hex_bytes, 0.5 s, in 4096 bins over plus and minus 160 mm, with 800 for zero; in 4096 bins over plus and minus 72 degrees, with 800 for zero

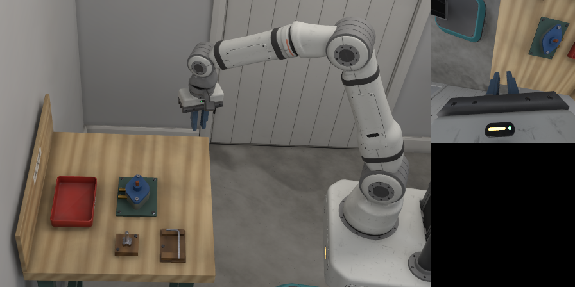R 65 1232 1319, 1 100 0, -95 1 -32, 15. Camera 1427, 6 70 71, 100 -9 0

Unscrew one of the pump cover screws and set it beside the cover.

A5AD358B57F57FEB55DD1
